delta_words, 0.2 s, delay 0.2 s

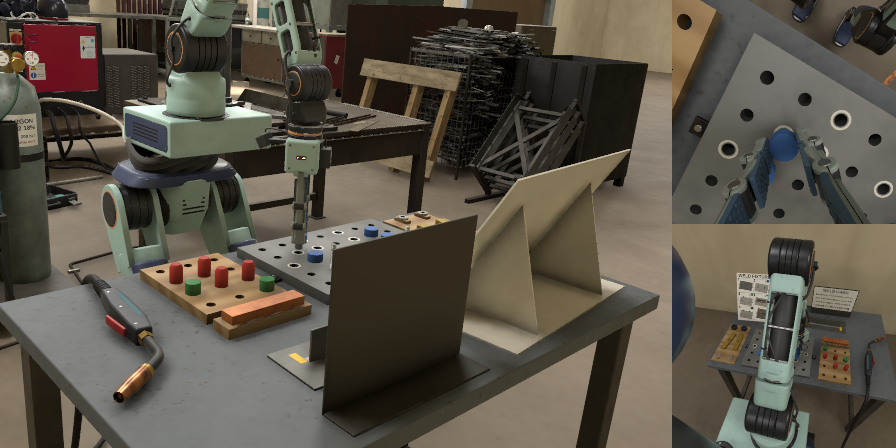R -43 422 1262, 0 100 0, 6 0 100, 28. Base. Camera 488, 2 31 95, 100 -7 0

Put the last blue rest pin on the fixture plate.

R left 1 down 2 tipaway 0 close 28 B500500500
